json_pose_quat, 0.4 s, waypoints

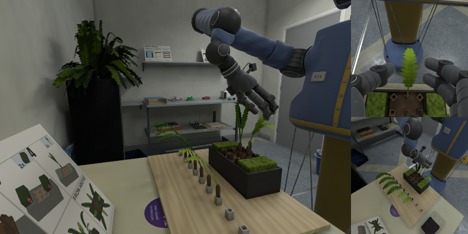R 526 24 1031, -66 4 -75, 4 100 3, 49, tips 0 -36 177, 15 35 178, -15 35 178. Base. Camera 992 533 1132, -27 -94 -19, -96 28 -2
{"arm": {"position": [0.526, 0.024, 1.031], "rotation": [0.351, -0.014, -0.936, -0.019], "gripper": 0.049, "thumb": [0.000, -0.036, 0.177], "index": [0.015, 0.035, 0.178], "middle": [-0.015, 0.035, 0.178]}, "base": [0.000, 0.000, 0.000]}

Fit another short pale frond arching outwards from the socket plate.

{"arm": {"position": [0.541, 0.014, 1.085], "rotation": [0.341, 0.108, -0.934, 0.023], "gripper": 0.046, "thumb": [0.000, -0.035, 0.177], "index": [0.015, 0.033, 0.178], "middle": [-0.015, 0.033, 0.178]}, "base": [0.000, 0.000, 0.001]}
